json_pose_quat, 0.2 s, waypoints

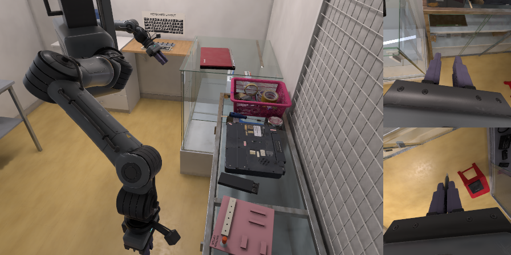R -84 -756 1113, 0 0 -100, -75 -66 0, 9. L 478 259 1165, 43 -61 -67, -82 -57 0, 26. Base. Camera -157 -1081 1758, 43 67 -60, 85 -52 2
{"right": {"position": [-0.084, -0.756, 1.113], "rotation": [0.000, 0.912, -0.411, -0.001], "gripper": 0.009}, "left": {"position": [0.478, 0.259, 1.165], "rotation": [0.188, 0.809, -0.422, 0.363], "gripper": 0.026}, "base": [0.000, 0.000, 0.000]}

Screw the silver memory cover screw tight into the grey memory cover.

{"right": {"position": [-0.085, -0.756, 1.114], "rotation": [0.001, 0.912, -0.411, -0.001], "gripper": 0.000}, "left": {"position": [0.477, 0.259, 1.164], "rotation": [0.188, 0.809, -0.422, 0.362]}, "base": [0.011, 0.007, 0.118]}
